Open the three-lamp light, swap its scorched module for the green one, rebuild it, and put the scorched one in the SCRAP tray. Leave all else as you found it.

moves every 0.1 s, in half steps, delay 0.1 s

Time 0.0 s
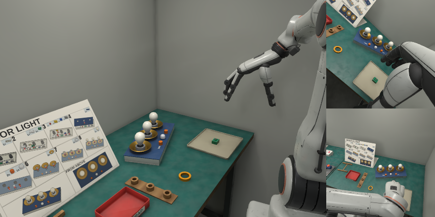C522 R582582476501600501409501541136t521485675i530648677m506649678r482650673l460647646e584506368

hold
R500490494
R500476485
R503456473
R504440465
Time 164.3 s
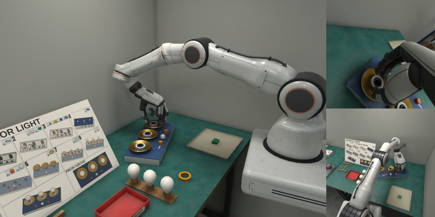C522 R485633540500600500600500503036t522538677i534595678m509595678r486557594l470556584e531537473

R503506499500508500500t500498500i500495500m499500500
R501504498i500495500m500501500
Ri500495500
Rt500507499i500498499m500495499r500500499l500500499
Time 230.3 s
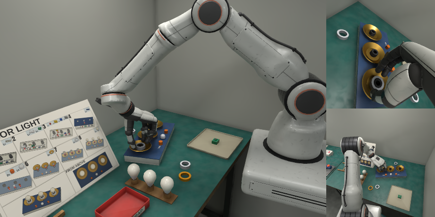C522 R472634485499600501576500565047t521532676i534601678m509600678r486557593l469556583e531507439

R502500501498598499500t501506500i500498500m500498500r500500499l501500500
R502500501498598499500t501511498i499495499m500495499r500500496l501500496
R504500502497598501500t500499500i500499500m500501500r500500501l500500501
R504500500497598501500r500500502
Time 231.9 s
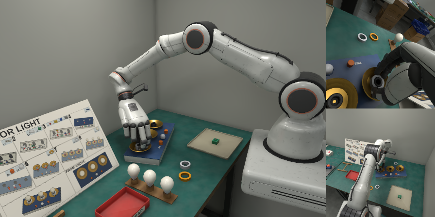C522 R473635485500600500550500413033t521539677i534592678m509593678r486557590l470556581e531523463

R502502501500420500500r500500496
R501502498500404500500i498492498m500491497r500500496l500501497
R500502500501400498500t501520495r500501496l500501497
R500502500501400498500
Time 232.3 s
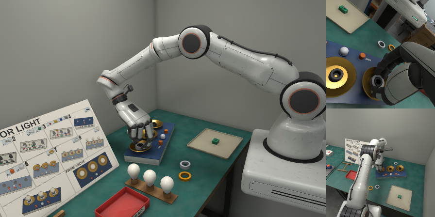C522 R473634485499600499589501455032t522539677i534592678m508593678r486557586l470557577e527525458

R500502500503400499500r499501496l500501497
R502502501503400499500
R502502501503402499500t500519495m501491497r499501497l500501497
R500502500503400499500
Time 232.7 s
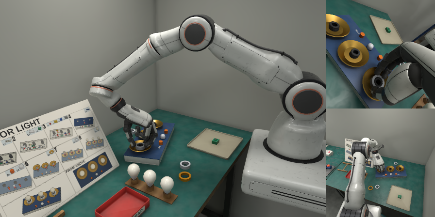C522 R473634485499600499596501528032t521539677i534591678m508593678r486558581l469559574e526517446

R502502501503400499500r500502498
R501502503503400499500
R501504503503400499500
R501502503502400501500
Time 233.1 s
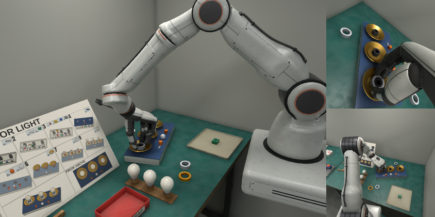C522 R472634485500600499551501586032t520538677i533590677m509593677r486560580l469559572e534503437

R501502503502400501500
R501502503502402501500
R502502501501404503500
R502504501501420503500t502522495i499496499m500494498r499502500
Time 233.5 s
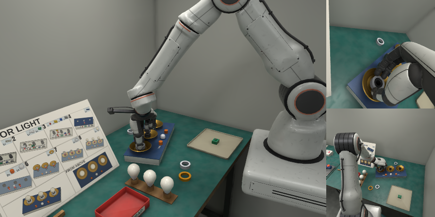C522 R472634484501600500479501598032t520537677i533589677m509592677r486560579l469559572e546491436

R502504501501438503500
R502502501501448503500
R501502503501456503500t501515497i500497499m500496499
R501504503499474502500t500503500i500499500m500499500r500499500
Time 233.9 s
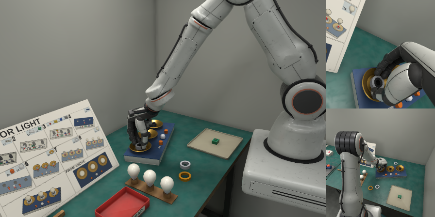C522 R472634484501600500437500578032t521537677i533590677m509592677r485561580l469559572e553486439

R501502503t499499500i500501500m500501500
R501498503t499499500m500501500
R499496502502506501500t499499500i500502500m500502500
R499496502502526501500t499498500i500502500m500503500
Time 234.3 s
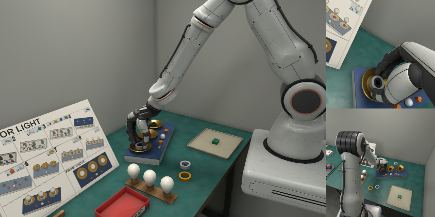C522 R472634484500600500432501573037t521534677i534591678m509593677r485560580l469559572e555486441

R501496503500546500500t500496499i500507500m500506500r500499502l500499502
R502498501500552500500t501498499i500507500r500499505l501496504
R502498501500564500500t501499499i500506500m500504500r500499505l501498507
R502498501501582498500t501502500r500498509l501499504
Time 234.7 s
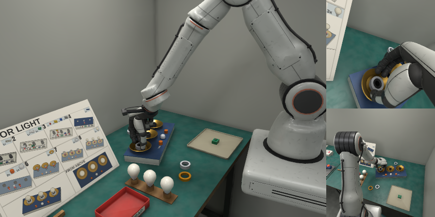C522 R472634485499600500461500592046t520531677i534598678m509598677r486559583l469556575e552487438

R503500499501594498500l501500503
R503502497499596497500i500502501r500499507l501500502
R503502499499598497500r500500503l500500502
R504500500499598497500r500500502l500500502
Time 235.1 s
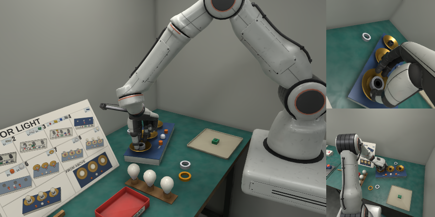C522 R472634485499600500530500595046t521533677i533599678m509600677r486557592l470556580e541495435

R504500500498598499500l500500502
R504500502498598499500l501500502
R502500501498598499500l501500502
R503500499498598499500l501500502
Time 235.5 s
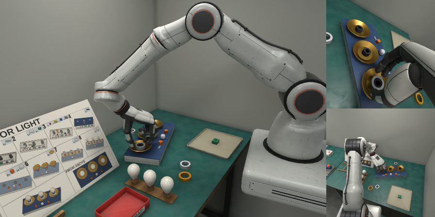C522 R473634485500600501591500541046t521533677i534600678m509600677r486557593l470556583e528512442

R504500500497600501500
R504500502497598501500
R504498502497598501500
R504498502497600501500
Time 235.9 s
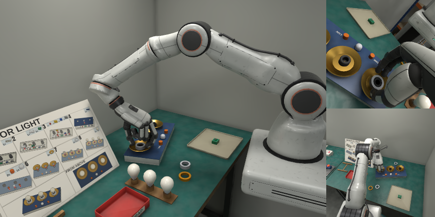C522 R473634485500600501597500477046t521533677i534600678m509600677r486557593l470556584e525522450

R504498502497598501500t500505500i500494500m500496501
R504498500497598501500
R504498500498576504500t500505500i500494500m500495500
R504500502498538504500t500499500i500494500m500494500
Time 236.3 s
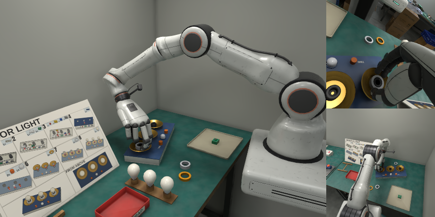C522 R473634485502600501557500418039t521536677i534595678m509597678r486557593l470556584e529525461

R503504499i500494500m500494500
Ri500494500m500499500
Rt501506499i500498499m500498499
Rt501514497i499496498m500496497r500500497l500500498
